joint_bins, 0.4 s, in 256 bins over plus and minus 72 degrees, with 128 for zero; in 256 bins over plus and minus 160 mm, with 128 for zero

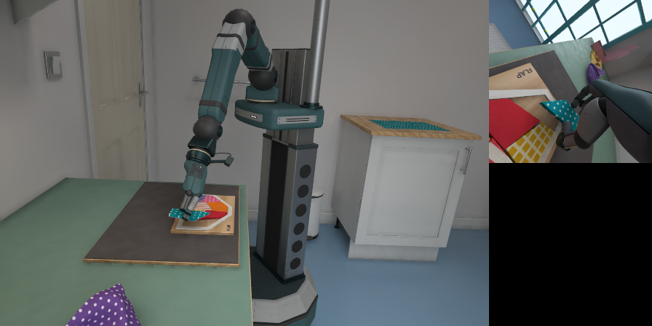R joints -42 57 92 -9 -28, 535 430 49, 27 -14 -95, 43 90 -1, 21, tips 16 22 106, 17 71 109, 6 45 62. Torso joints 702. Base. Camera 789 1168 434, -47 -83 -29, -88 48 5

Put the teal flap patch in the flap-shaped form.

125 127 135 122 127 18 129 128 128 128 128 128 128 128 129 128 128 128 128
